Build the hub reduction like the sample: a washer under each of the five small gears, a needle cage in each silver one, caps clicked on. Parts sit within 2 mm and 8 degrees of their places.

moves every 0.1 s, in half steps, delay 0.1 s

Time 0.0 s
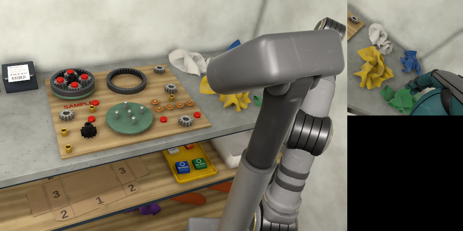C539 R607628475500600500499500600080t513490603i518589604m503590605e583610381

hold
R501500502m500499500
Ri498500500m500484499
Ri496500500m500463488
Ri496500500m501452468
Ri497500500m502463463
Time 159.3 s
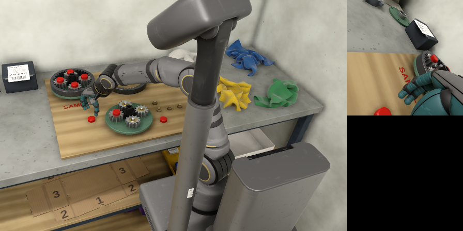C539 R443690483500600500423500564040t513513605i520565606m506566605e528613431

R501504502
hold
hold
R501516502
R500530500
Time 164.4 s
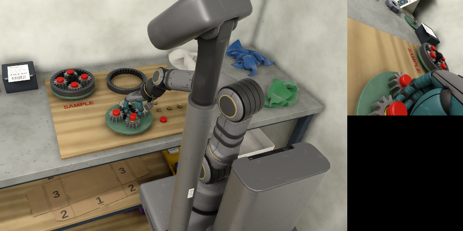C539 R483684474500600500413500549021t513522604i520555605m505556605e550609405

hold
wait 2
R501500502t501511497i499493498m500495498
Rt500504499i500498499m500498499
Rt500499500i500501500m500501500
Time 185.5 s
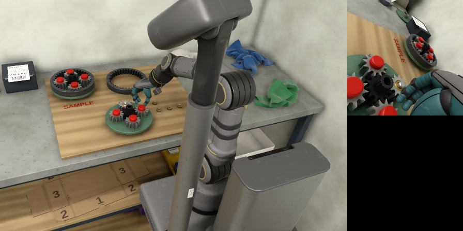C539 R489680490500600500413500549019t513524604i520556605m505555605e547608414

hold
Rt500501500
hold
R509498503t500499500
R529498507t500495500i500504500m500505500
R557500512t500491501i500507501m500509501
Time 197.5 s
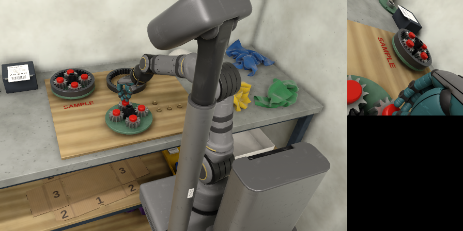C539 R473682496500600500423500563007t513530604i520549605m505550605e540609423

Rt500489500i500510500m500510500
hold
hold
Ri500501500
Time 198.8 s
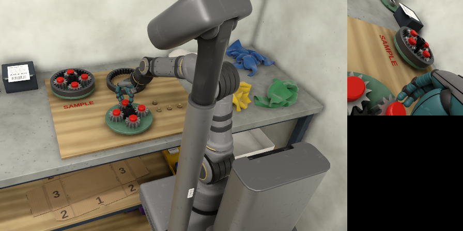C539 R473685497500600500423500563031t513517604i520561605m505561605e539609424

hold
Rt500503500i500498500m500498500
R500500500t500505500i500495500m500495500
Rt500500501
Rt500499500i500495500m500495500
Rt500503499i500501500m500501500
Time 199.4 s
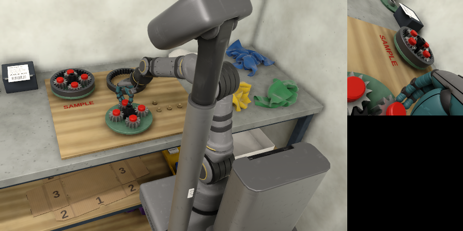C539 R473685497500600500423500563025t512518605i520556605m505556605e539609424

Rm500501500
Rt500506500i500501500m500500499
Rt501505500i500499500m500499500
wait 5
R501496502
R501494502
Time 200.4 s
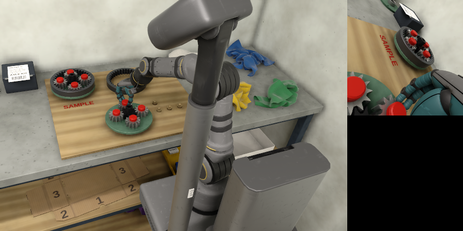C539 R473685496500600500423500563024t513519605i520556605m505556605e539609424

R499490503
R499488503
R498486501
R500484500
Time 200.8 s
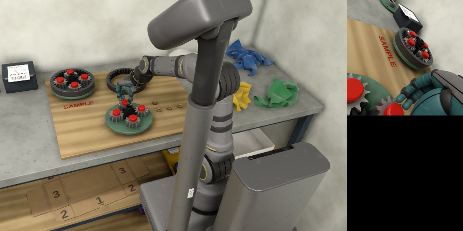C539 R473683497500600500423500563022t513521605i520556605m505556605e539609424

R500480500t500503499i500499500m500499500
R501478502
R501484502t499501500i500498500m500498500
Rt500501500i500499500m500499500
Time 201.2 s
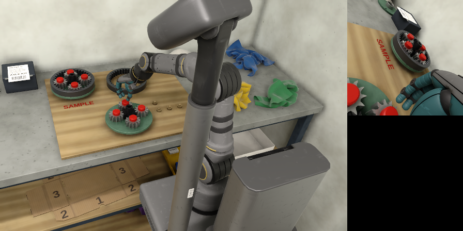C539 R473680496500600500423500563019t513524604i520556605m505556605e540609423

Rt500501500
Rt499500500
Rt500499500
R501498502
R501494502
R501488502
hold
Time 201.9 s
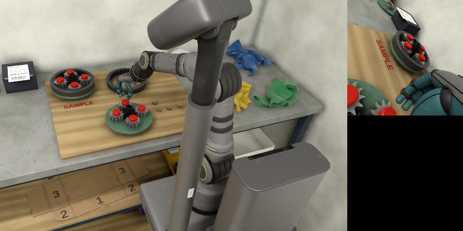C539 R473679496500600500423500563018t513524604i520555605m505555605e540609423

R501492502
hold
hold
hold
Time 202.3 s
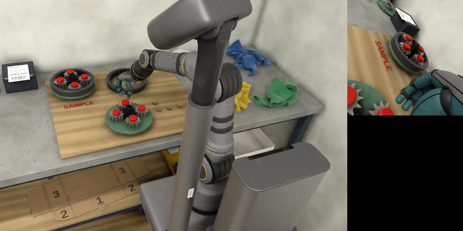C539 R473678497500600500423500563018t513524604i520555605m505555605e540609422

hold
Rt500494502i501509501m500504501
Rt499480502i500525499m500517501
Rt499460495i500540493m500535497
Rt500459489i499544486m499546488
Rt500467487i497530487m498539485
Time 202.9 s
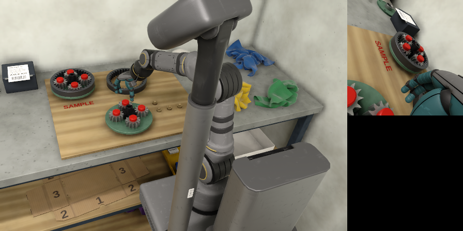C539 R473678496500600500423500563080t512490603i520592601m505586603e540609422

Rt500479487
Rt501488491i498507495
Ri500504497m500504498
R501500504500502500500t500502501i500498502m500498502
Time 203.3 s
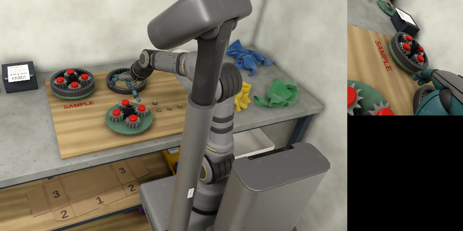C539 R473678496500600500423500563080t513470591i518608591m503609592e540609422

R498500523499504498500t500510507i500491507m500491507
R496500548499506498500t500511508i500489508m500489508
R494500584499506498500t500504504i500499500m500499500
R490500610499508498500t500498499i500501499m500502499
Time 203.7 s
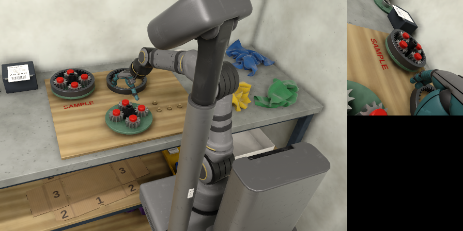C539 R472678503501600499424501565080t513478597i518600597m503601598e537610427

R486500630499508498500t500497498i500497502m500497502
R486502637499510498500t500501500i500496503m500496504
R487506639499510498500t500503502i500496503m500495503
R489512633499510498500t500504503m500497502
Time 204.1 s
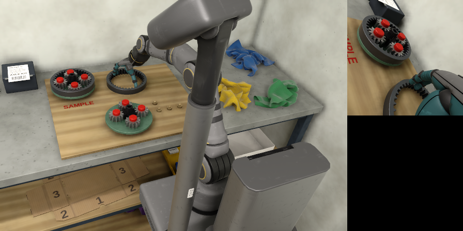C539 R470678526502600497428503569080t513477596i518599598m503600600e529618444

R489524623499510498500i500501500m500499500
R491538608499510498500t500501500i500499501m500499501
R493550575499508498500
R495552547500506500500t500501500i500497501
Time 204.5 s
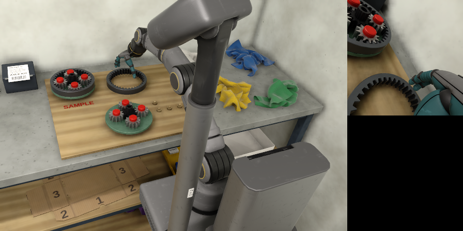C539 R468684545504600495432506573080t513480598i518598599m503598600e522634460

R499536520t500501501i500499500
Rt501501501
Rt500500501
Ri500501500
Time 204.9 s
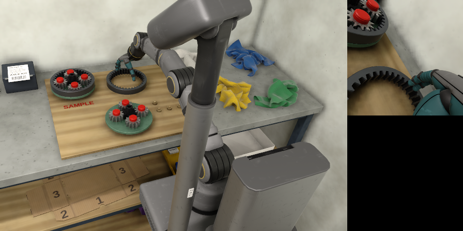C539 R468689548503600496433505574080t513481599i518597599m503598601e521637462

hold
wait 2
R500510500
R502522499500502500500
R502536499
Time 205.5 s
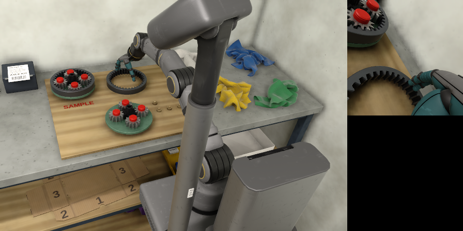C539 R468690548503600496433505574080t513481599i518598600m503598601e521637462

R502542499
R501540502
R501536502t500499499i500502499m500502499
R501526502t499497497i500503497m500504497
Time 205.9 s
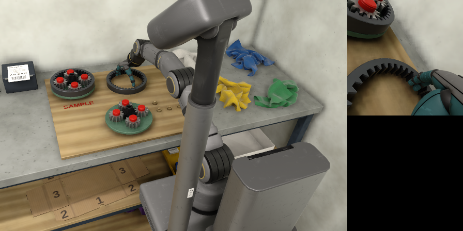C539 R468697548503600496434505575080t513481599i518598599m504598601e521638463

R502518499
R500512500
Rt501499499m499504498
R500510500m499504498
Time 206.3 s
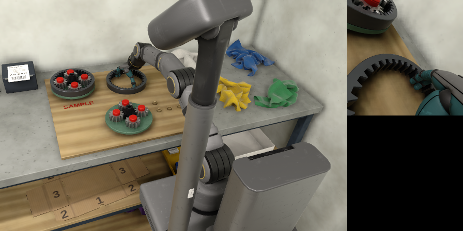C539 R468699548503600497434504575080t512478596i518601597m504599598e521638463

Rt501496498i500504498m499508496
Rt501490491i500509493m499514490
R501508497t501490490m499516489
R502508496t502489488i500506495m499517488
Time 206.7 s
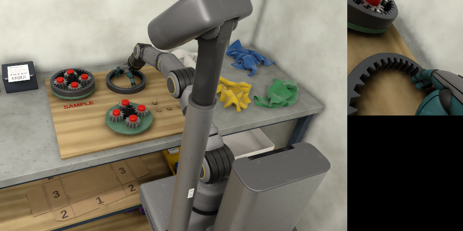C539 R468700547503600497434504575080t512479596i518606593m504603595e521638463

Rt502487488i500506496m499517489
Rt503484487m500517489
Rt503482485i500505496m500517489
Rt503480483i501506496m500518488
Rt503478481i501506495m500519487
Rt504477479m500520487
Rt504475477i501507494m499520486
Rt504473475m499521485
Rt504472473i500508494m499522485
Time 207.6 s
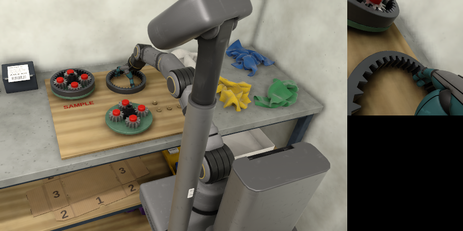C539 R469700547503600496434505575080t513480596i518607591m504606593e521638462

R499496498t505471471m499523484
R499490498t505471469i500509493m499523483
R500484500t505470468i501510492m499523481
R500478500m499524481
R500472500t505470467i501510492m499524480
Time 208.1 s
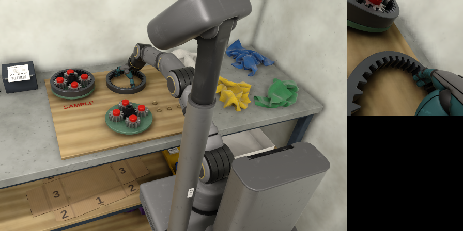C539 R469700547503600496434505575080t513480597i517608591m504607594e522637462

R500468500t504469465i501511491m499524479
R500472500m499524478
Rt504469465
Rt505469465i502512491m499524478
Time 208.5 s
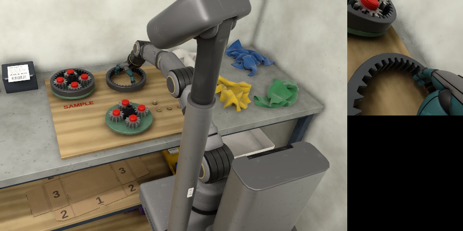C539 R468697547503600495434506575080t506481596i517608591m503609593e521637462

Ri502512490m499524477
Rt508468465i503512490
Ri504512489m500523477
Ri504513489
R503480498502498499500t511468465i505513488
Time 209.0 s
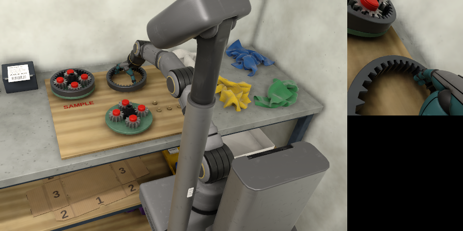C539 R468697547503600495434506575080t501482596i516608591m503610592e522637462

R502466496502496499500t511467465m500522477
R503444491502494499500t511467465i506513488
R504424481502492499500t511467465i506513488
R509416463502490499500t511467465m500521478
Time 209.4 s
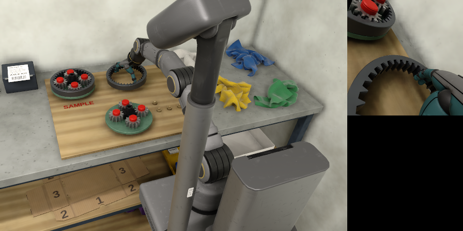C539 R468692546504600495432506573080t501483596i516609590m503611592e522635461

R511418442500490500500t511467465i507513488
R514432421499490498500t511466465
R515448408499490498500
R516466398499488498500t511466465i507513488
